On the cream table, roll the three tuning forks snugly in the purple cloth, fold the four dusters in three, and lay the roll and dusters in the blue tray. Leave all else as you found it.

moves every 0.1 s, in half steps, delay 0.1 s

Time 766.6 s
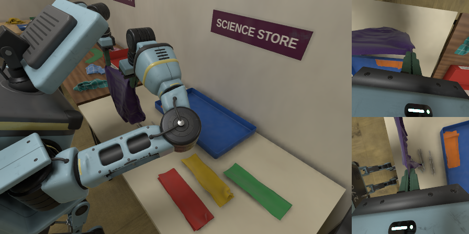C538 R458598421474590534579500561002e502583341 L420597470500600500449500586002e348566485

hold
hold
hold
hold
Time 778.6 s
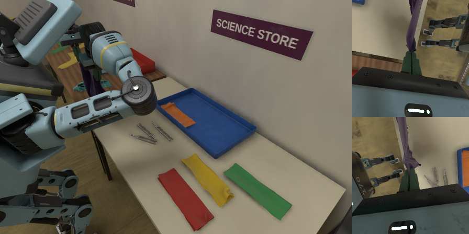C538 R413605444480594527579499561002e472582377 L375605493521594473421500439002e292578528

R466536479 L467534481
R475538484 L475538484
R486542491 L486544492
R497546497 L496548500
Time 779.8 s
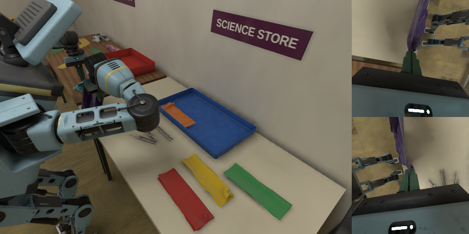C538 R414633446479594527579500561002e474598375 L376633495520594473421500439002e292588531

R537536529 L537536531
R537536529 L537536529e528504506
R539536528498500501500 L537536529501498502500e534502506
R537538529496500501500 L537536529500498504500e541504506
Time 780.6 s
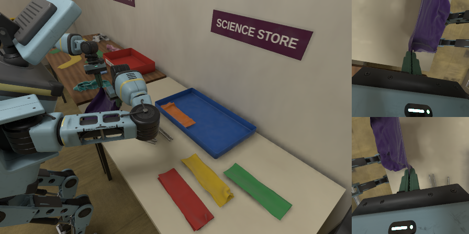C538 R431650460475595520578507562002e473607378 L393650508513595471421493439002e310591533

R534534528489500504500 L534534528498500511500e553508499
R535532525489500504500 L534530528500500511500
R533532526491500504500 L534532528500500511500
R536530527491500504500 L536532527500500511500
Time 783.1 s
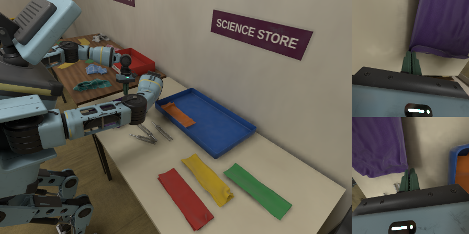C538 R458675480475597496577522560002e458614406 L420675529490597477423478440002e352603522

R518516514495500493500 L518514514507500502500
R513512512498500494500 L513512512505500502500
R507506506 L507508506
R503502501 L503502501502500499500
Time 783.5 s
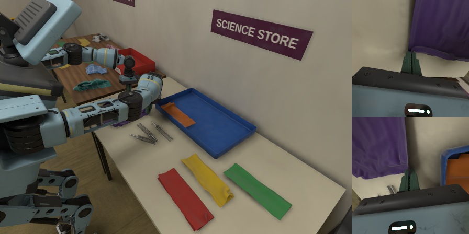C538 R460677482478597494577521560002e454614411 L422677531489597480423479440002e357605519

hold
R500500500
hold
R500500500500500500520 L500500500500500500520
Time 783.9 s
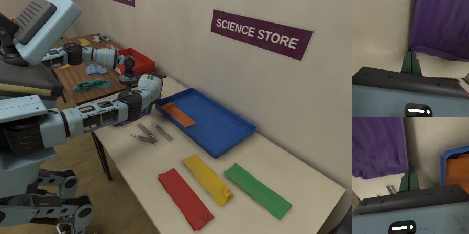C538 R461677482478597494577521560002e454614411 L422677531490598480423480440002e357604519

hold
hold
hold
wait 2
R503482503 L506484504
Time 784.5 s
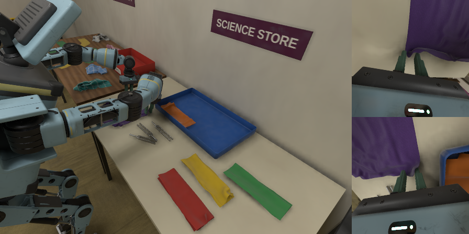C538 R461677482478597494577521560022e454614411 L422677531490598481423480440022e357604519

R507464506500500500504 L509468507500502500504
R507456506 L509458507
R505460502 L504458505500500500504
R504468494501498497500 L494460496
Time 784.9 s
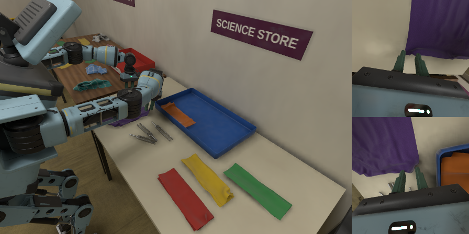C538 R462670483478597495577521560026e454610412 L424670532490598481422480440026e358601519

R507478484502498495504e525480475 L482466487501500497500
R515484471503500490500 L465470477505500496500
R519484461506500487500 L453470467506500493500e424458538
R522486451508498486500 L441474458505500492503e416460537
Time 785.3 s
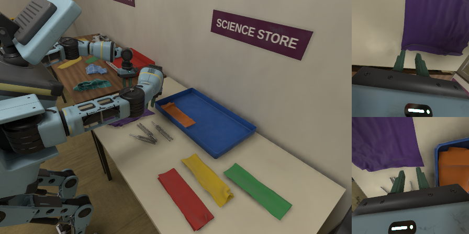C538 R464665478483599496578515561030e461607403 L419663529492598483422483440026e347594525

R522488446506498487504 L437476453505500492500e413468531
R522492451505498490500 L438484455505500492500e424476525
R521496455505498492500 L443490458503500492500
R520502458502498493500 L444496461500500496500
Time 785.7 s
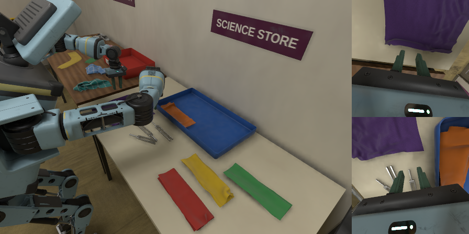C538 R469663467494600501578504563034e469606389 L405658518500599489421493439029e330589530

R520502462 L448496464500500496500
R519504465499498496500 L448500464499500496500
R521508464499498496500 L447500462498500494500
R521510464 L444500461e444494504
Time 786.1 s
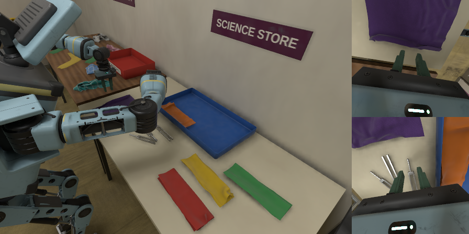C538 R473663460497600501577502564034e472606381 L395658511503599489421495439029e317589532

R519512465499500496500 L445500463500500496503
R517512466 L450500464
R516514468 L450500466499500496500
R515514473497498499500e505498479 L456500470
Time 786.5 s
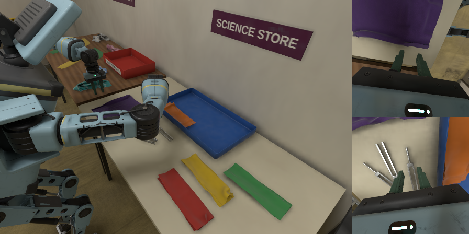C538 R477666452499600501577501564034e474607374 L384658503506599489421498439032e307589533

R512512476497498499503 L462500474499500498500
R512510480499500498500 L468500478
R509510486 L476502483
R506504493 L488500492
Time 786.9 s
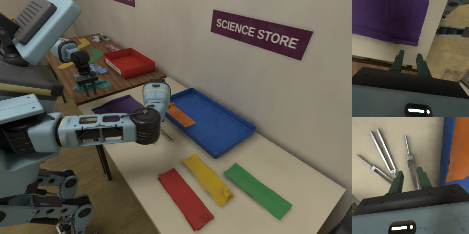C538 R479669447500600500577500564037e475607371 L376658498508599489421500439032e301590532

L495500498
R500500500
L500500500
R500502500
R500508500 L500500500499500498500
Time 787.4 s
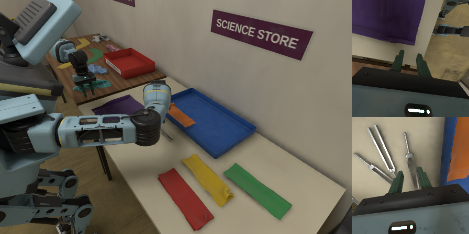C538 R480669447500600500577500564037e475607371 L375658498508599489421499439032e300590532

R502516499500502500497
R503522497
R503526497500502500500
R505528496500502500500
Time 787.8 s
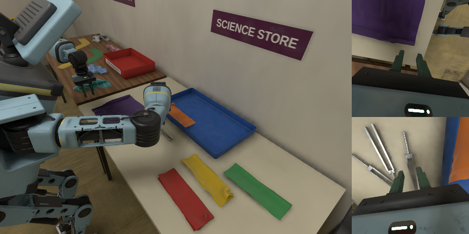C538 R480673446500600500578500563034e475609371 L375658498508599489421500439032e300590532

R503526497502504499500
R503522497
R503516497
R502508499
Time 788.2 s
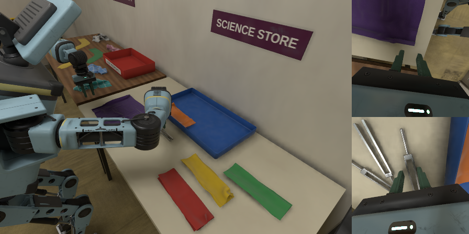C538 R481678446500600500579500562034e475612370 L375658498508599489421500439032e300590532

R500502500
hold
hold
R500500500500500500495
hold
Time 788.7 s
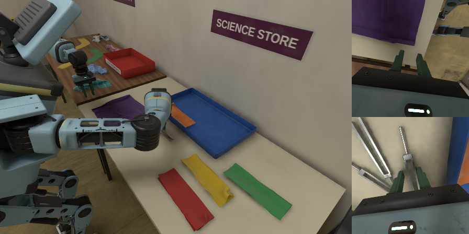C538 R481678445500600500579500562034e475612370 L375658498508599489421500439032e300590532

hold
R500500500500500500495
hold
R500500500500500500495
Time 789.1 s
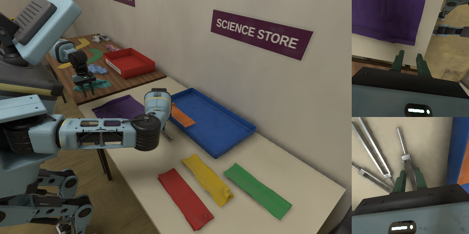C538 R481678445500600500579500562024e475612370 L375658498508599489421500439032e300590532

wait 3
R500500500500500500495
hold
hold
R496478501
R491458505
R488452509
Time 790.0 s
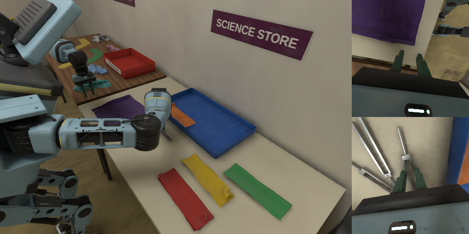C538 R481675446500600500579499562022e475610370 L375658498508599489421500439032e300590532

R483460511e501478513
R474470516e499480515
R463480521
R452486525501500502500
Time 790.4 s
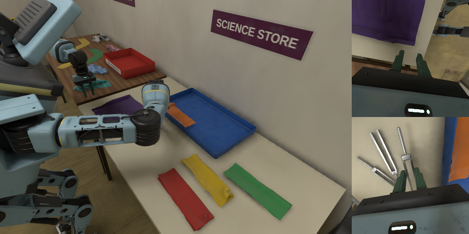C538 R476668449500600500579500562022e475607373 L375658498508599489421500439032e300590532

R441486531
R434488534501500502500
R426490537501498504500
R421492539503498503500e486496546
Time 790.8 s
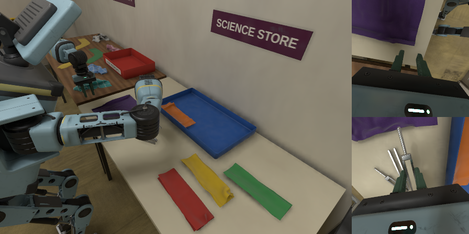C538 R463665455499600501579500562022e473607380 L375658498508599489421500439032e300590532

R419494540e484494547
R421494539503498503500e482498548
R424498538
R428498536
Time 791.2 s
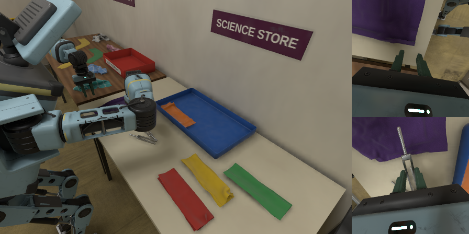C538 R446664464497600503578500563022e469606390 L375658498508599489421500439032e300590532

R428500536500498500500
R424504538499498498500
R421506539497498497500
R421508539497498497500e454498565
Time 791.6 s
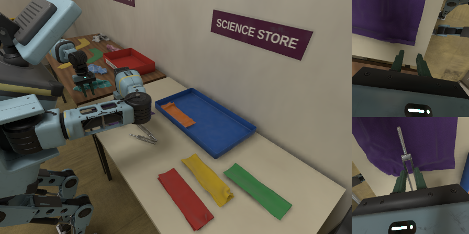C538 R430665472498600502577500564022e461608403 L375658498508599489421500439032e300590532

R425510539497498497500e451500562
R436512533e455504551
R448516526499498498500e462508540
R465520520e472508528
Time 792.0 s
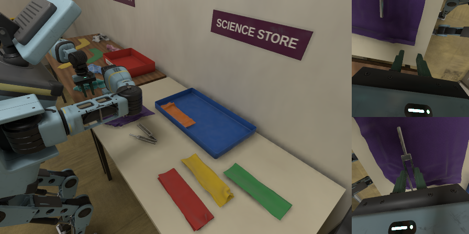C538 R414668480500600500576500565022e452608414 L375658498508599489421500439032e300590532

R478524515
R488528509
R494530507
R497520503
